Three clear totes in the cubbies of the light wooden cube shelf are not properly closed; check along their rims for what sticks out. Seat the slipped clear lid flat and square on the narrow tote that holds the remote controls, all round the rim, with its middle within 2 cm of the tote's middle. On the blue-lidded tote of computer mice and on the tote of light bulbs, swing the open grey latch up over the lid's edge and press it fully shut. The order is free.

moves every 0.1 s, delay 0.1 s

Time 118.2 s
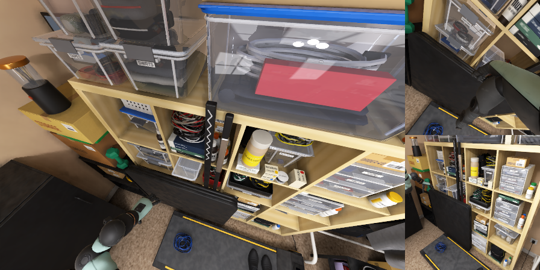C550 R427697288500600500530500595096t515488623i526605624m505606625r484606622l460602603e460649204

hold
B503503500
B512512500
B522523500
B531533500
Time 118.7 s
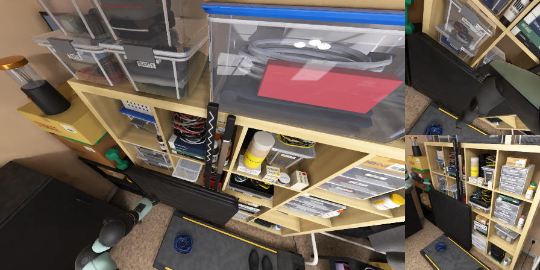C550 R427697287500600500530500595096t515488623i526605624m505606625r484606622l460602603e461649202

B536538500
B537539500
B534535500
B527528500
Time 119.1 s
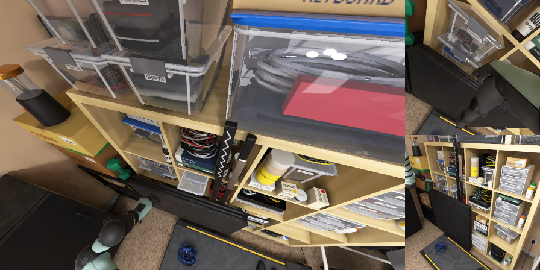C550 R427697288500600500530500595096t515488623i526605624m505606625r484606622l460602603e461649201

B517517500
hold
hold
hold
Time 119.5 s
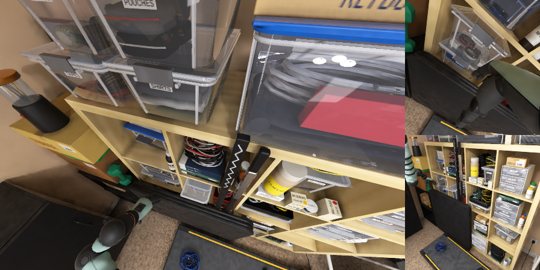C550 R427697287500600500530500595096t515488623i526605624m505606625r484606622l460602603e460649204

hold
hold
R501500500
R508501498501500500500
R518502496
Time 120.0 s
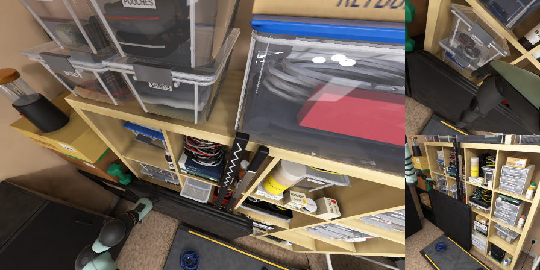C550 R428697288500600500530500595096t515488623i526605624m505606625r484606622l460602603e460649203

R532503492502500499500
R542502490504500498500
R550502486505500498500
R552501485505500499500
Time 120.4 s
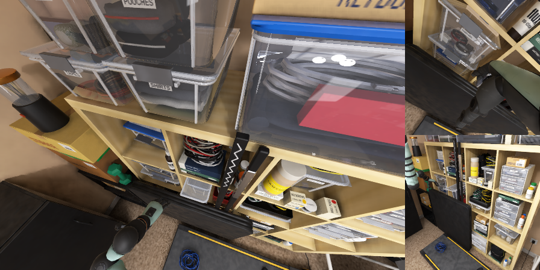C550 R443698284502600505530495595096t515488623i526605624m505606625r484606622l460602603e470652197

R552500483505500499500
R550499482505500498500
R548498481505501498500
R543497481505500499500
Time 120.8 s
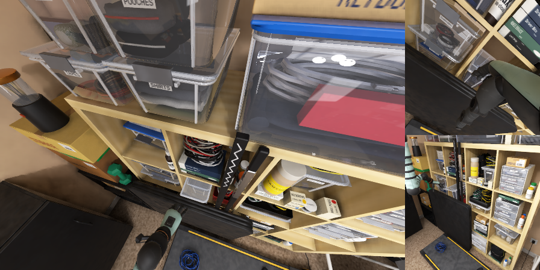C550 R469697276504599513530487595096t515488623i526605624m505606625r484606622l460602603e491654176

R533497485504500499500
R521498490
R509499497
R503500499
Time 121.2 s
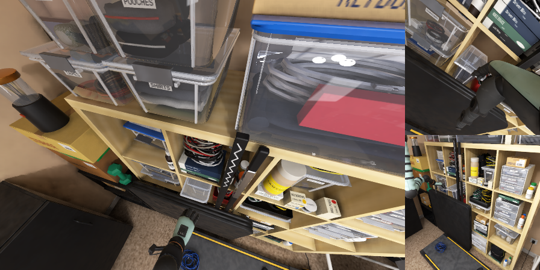C550 R479696271505599516530483594096t515488623i526605624m505606625r484606622l460602603e496652166

hold
hold
R500504503503500499500
R499509506506500498500
R497515510510500497500
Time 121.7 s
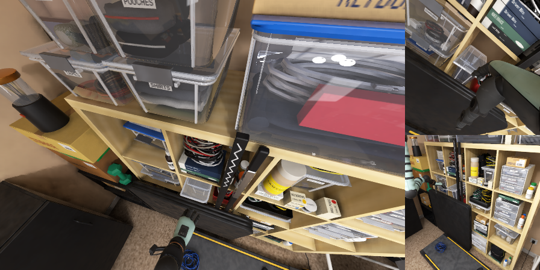C550 R479697272506598518529481594096t515488623i526605624m505606625r484606622l460602603e497652164

R496520514513500496500
R496524516515500495500
R496525517516500495500
R497523518514500496500
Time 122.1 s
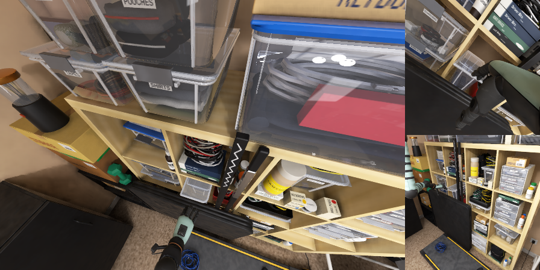C550 R478705278512593535528463589096t515488623i526605624m505606625r484606622l460602603e497652166

R499520517512500497500
R501514517508500498500
R503509516
R505504516501500500500
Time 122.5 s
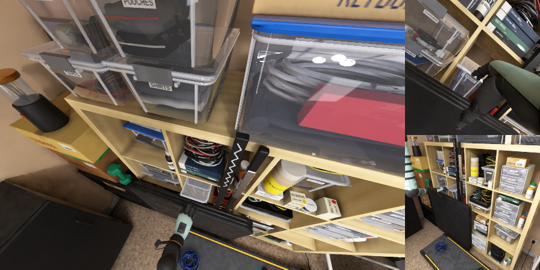C550 R478714287516584551525446580096t515488623i526605624m505606625r484606622l460602603e491654173

R505501515
R505500515
R505500516
R505500515
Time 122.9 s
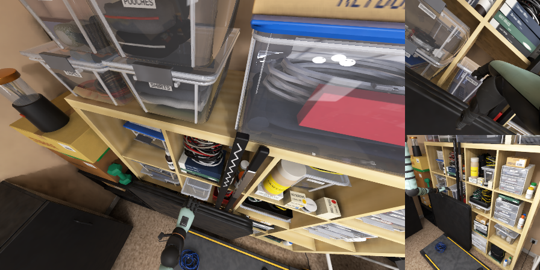C550 R479714294516584552525446580096t515488623i526605624m505606625r484606622l460602603e489654176

R505500514
R505500515
R505500515
R504499514
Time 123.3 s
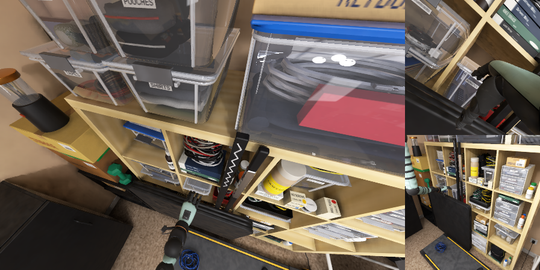C550 R482715300516584552525446580096t515488623i526605624m505606625r484606622l460602603e486655180

R504500512
R504500510
R502500507
R502500505
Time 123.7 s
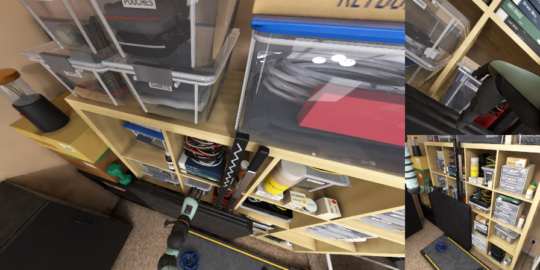C550 R483715306516584552525446580096t515488623i526605624m505606625r484606622l460602603e485655184

R501500504
hold
hold
R500497499
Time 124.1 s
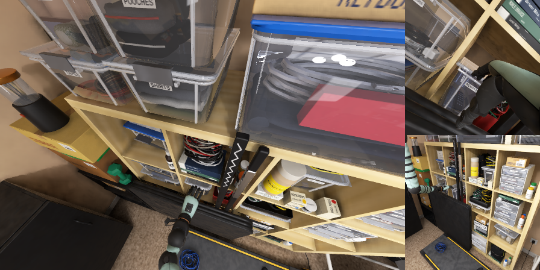C550 R484714307516584552525445580096t515488623i526605625m505606625r484606622l460602603e484655185

R499494498
R500491499
R501487504
R505487514
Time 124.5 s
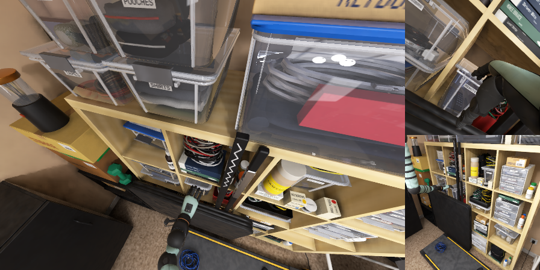C550 R484712307516584552525446580096t515488623i526605624m505606625r484606622l460602603e485655184

R507490523
R509494530
R510498531
R510500529
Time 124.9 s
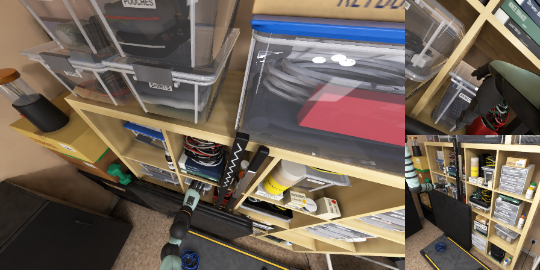C550 R487708316516584552525446580096t515488623i526605624m505606625r484606622l460602603e483654190

R508502524
R505505516
R503507509
R501508502
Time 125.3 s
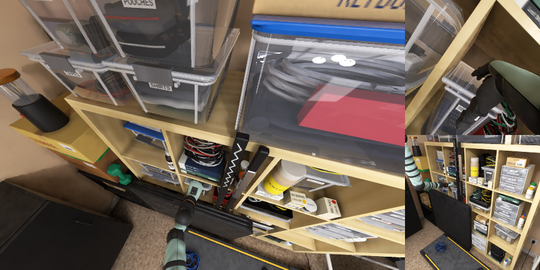C550 R490709327516584552525446580096t515488623i526605624m505606625r484606622l460602603e482653201

R500507499
R500506497
R500504497
R502504496
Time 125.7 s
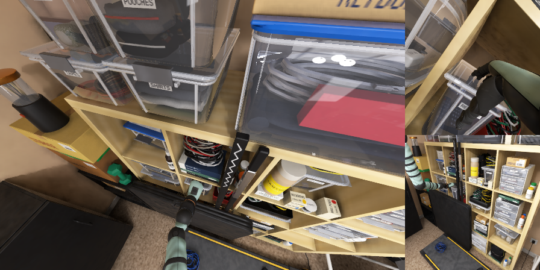C550 R490711327516584552525445580096t515488623i526606624m505608625r484606622l460602603e482652202

R504504496m500497501
R506503495
R507503495i500498501m500496501
R508504495m500495501
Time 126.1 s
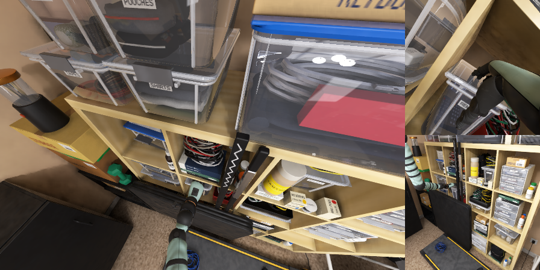C550 R491712326516583553525445579096t515488623i526607624m505609625r484607621l460602603e482653201

R507502497
R505502497
R504502497
hold
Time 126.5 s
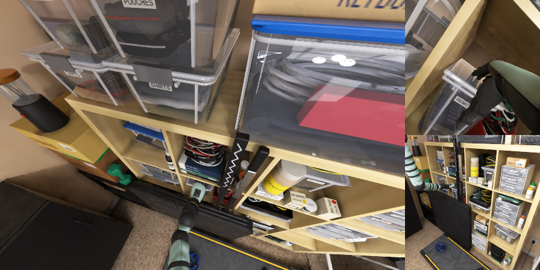C550 R494712325516583553525445580096t515488623i526606624m505607625r484607622l460602603e483653200

hold
hold
R501499499i500498501m500496501
R501495498
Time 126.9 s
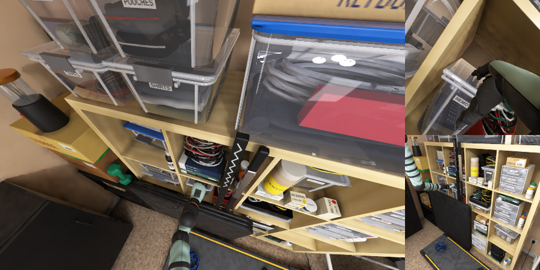C550 R494712324516584553525445580096t515488623i526606624m505607625r484607622l460602603e483653200

R499489494
R496485488i500501500m500500499
R492487475m500502499
R488490463m500503499
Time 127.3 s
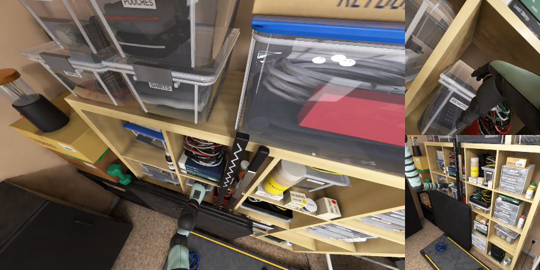C550 R493707320516584552525446580096t515488623i526604625m505604625r484607622l460602603e484654195

R485493456m500502500
R484493457501500500500
R480489466503500499500
R475484479506499498500
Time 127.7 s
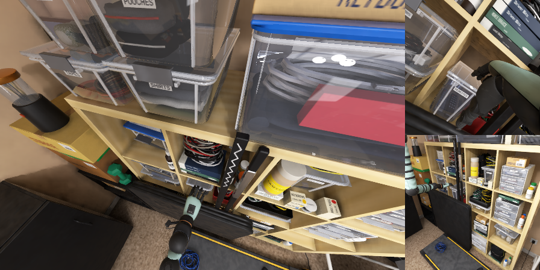C550 R487703302516583553525445579096t515488623i526605625m505606625r484607622l460602603e487654178

R469478496509498498500
R465474507511497497500
R462471514513497497500
R462471514513498497500
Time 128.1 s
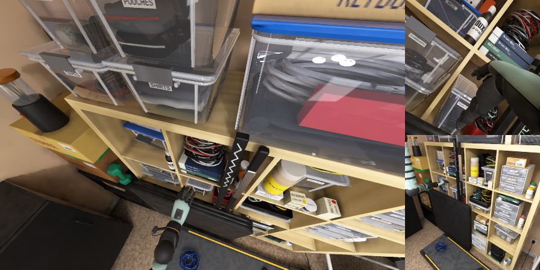C550 R473693301518574565520433571096t515488623i526605625m505606625r484607622l460602603e489654176

R462471515513498497500
R462471516513497497500
R462471515513497497500
R462471515513497497500
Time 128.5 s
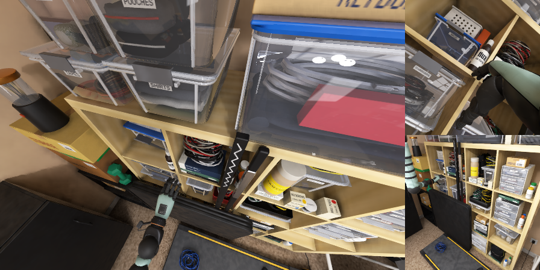C550 R454677309518556581514417555096t515488623i526605625m505606625r484607622l460602603e480654188

R462471515513497496500
R463471515513497496500
R465473515513497497500
R468475514512498498500
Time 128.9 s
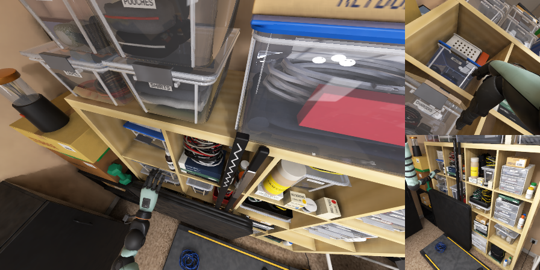C550 R439665315517540590508408540096t515488623i526605625m505606625r484607622l460602603e472653195

R475481510509498498500
R483488506506498499500
R493495502
R498498501
